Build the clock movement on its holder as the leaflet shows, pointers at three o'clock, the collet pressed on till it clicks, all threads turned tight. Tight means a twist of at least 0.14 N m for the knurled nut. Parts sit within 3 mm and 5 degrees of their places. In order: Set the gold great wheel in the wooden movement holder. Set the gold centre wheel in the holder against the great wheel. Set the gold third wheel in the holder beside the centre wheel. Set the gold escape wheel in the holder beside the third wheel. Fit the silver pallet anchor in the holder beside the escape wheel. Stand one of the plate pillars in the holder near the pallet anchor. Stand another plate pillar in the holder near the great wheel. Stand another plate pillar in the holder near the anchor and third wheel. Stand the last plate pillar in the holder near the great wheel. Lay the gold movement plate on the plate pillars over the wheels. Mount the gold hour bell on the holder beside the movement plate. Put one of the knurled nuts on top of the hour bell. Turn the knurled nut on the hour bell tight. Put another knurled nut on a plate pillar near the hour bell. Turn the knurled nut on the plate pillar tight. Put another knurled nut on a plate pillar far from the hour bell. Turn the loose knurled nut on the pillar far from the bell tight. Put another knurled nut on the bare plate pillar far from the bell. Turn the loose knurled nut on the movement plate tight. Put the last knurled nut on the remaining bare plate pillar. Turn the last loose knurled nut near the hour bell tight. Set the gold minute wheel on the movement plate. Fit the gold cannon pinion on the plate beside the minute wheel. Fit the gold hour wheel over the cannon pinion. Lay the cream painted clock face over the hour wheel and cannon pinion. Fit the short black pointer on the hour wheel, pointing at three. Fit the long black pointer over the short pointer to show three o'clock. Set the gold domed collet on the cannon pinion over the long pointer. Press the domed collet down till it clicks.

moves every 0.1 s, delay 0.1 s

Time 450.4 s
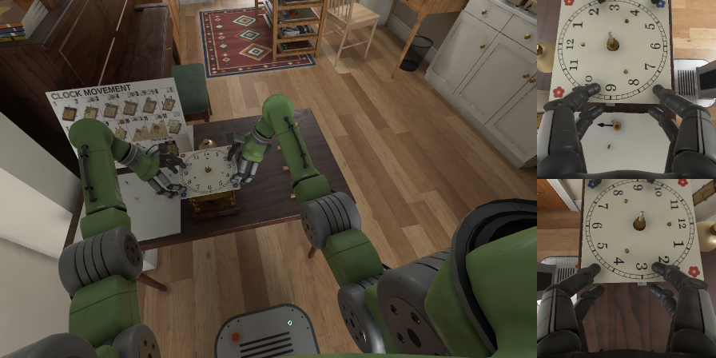C555 R473653367449585490478499598071t519456647i518543647m482543647r482457647e530610301 L427654357550586512522501402073t518544647i518455647m482457647r482543647e428604279

R510468500 L493467496
R507480500 L495479497
hold
R501499499 L500499500500500500500
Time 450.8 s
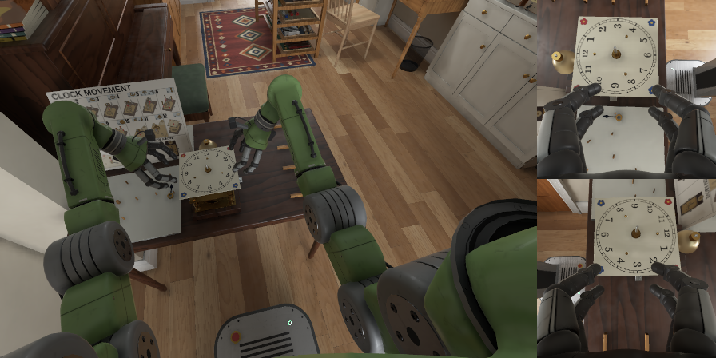C555 R476641368449585490478498598070t519457647i518543647m482543647r482457647e531604302 L424641356549586512522502402071t518543647i518456647m482457647r482542647e426599280

hold
R502499499 L500500498500499501500t500497500i500502500m500503500r500497500
R514498501501500498500 L497502497497493504500t500492500i500508500m500508500r500492500
R527496504501500495500 L494504497494485507500t500488500i500512500m500512500r500488500
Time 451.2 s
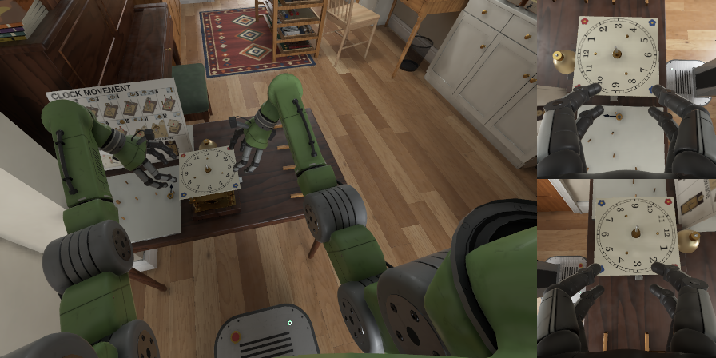C555 R477641368449585490478499598070t519457647i518543647m482543647r482457647e531604302 L424641356549586513522502403070t518542647i518457647m482458647r482542647e427599279

R540494507501500493500 L491507497491478510500t500488500i500512500m500512500r500488500
R547494508502500492500 L489509497489473513500t500488500i500512500m500512500r500488500
R551494509502500491500 L488510497489471514500t500489500i500513500m500512500r500488500
R551494509501500491500 L489510498489472514500t500496499i500507499m500506499r500494499
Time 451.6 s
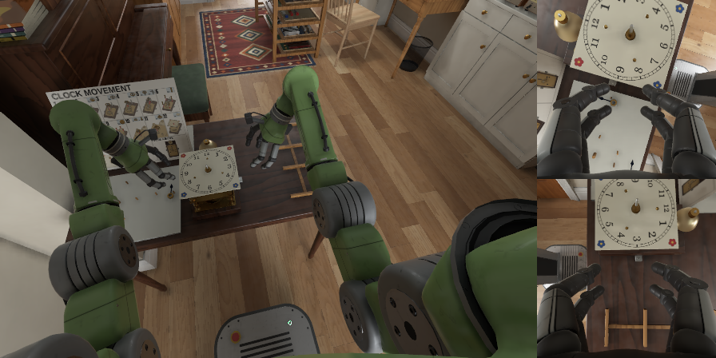C555 R492640371457590492478498598070t519457647i518543647m482543647r482457647e535601303 L419645355532594513551495414041t518528647i518470647m482471647r482528647e430600277

R551494509501500491500 L489511499489472514500t500498500m500502500
R551494509502500490500 L489511500489471514500t500498499i500503499m500502499r500497499
R551493509502500490500 L489514499491471511500t500492498i500510497m500510497r500490497
R550493509502500490500 L489517499493471508500t500498500i500501500m500502500r500499500
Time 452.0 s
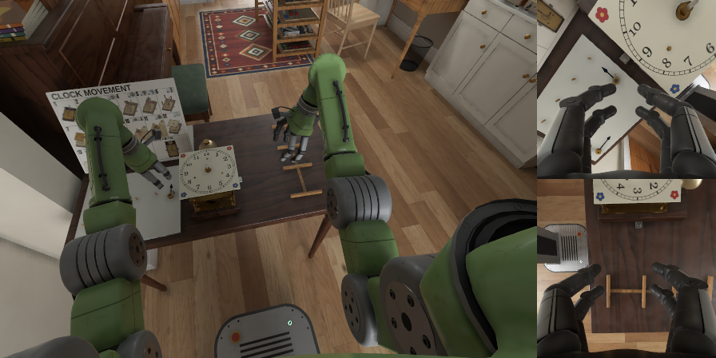C555 R514637376469595494478499598070t519457647i518543647m482543647r482457647e540597304 L413650355508600505583496444028t518522646i518478646m482478646r482522646e433600279

R550493509502500490500 L490519499496475504500t500498500i500503500m500503500r500497500
R550494509502500490500 L492520499499481502500t500502501i500497502m500497502r500503502
R550493509502500491500 L495523499501489501500m500498501r500502501
R550494508502500491500 L498526499
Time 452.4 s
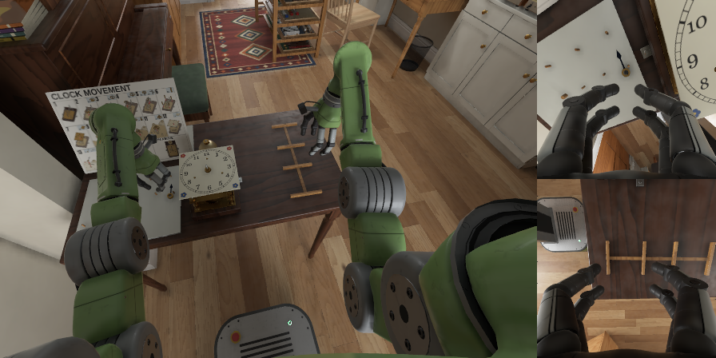C555 R536635380482598497478499598070t519457647i518543647m482543647r482457647e546593307 L408659355500600499598500478020t518518646i518482646m482482646r482518646e432600282

R549494508502500491500 L500529499i500499500
R547494508502500491500e512492509 L501532499t500501500
R539495507502500492500 L501530499
R529497505502500494500 L500525499
